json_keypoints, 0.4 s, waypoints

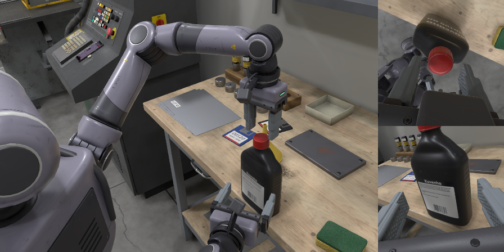R 425 271 134, 19 98 -9, 98 -19 -1, 94. L 444 376 251, 0 0 -100, 86 -51 0, 54. Camera 492 -291 712, -27 79 -55, 96 26 -10
{"right": {"points": [402.2, 153.4, 144.4, 369.1, 281.6, 134.4, 481.0, 259.8, 133.3]}, "left": {"points": [443.9, 376.4, 371.0, 475.4, 357.5, 250.9, 411.7, 395.2, 251.1]}}

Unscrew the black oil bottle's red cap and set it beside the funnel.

{"right": {"points": [402.8, 153.2, 144.8, 369.7, 281.4, 134.7, 481.6, 259.6, 133.7]}, "left": {"points": [444.5, 374.4, 339.0, 475.2, 354.4, 218.9, 412.9, 394.4, 219.1]}}
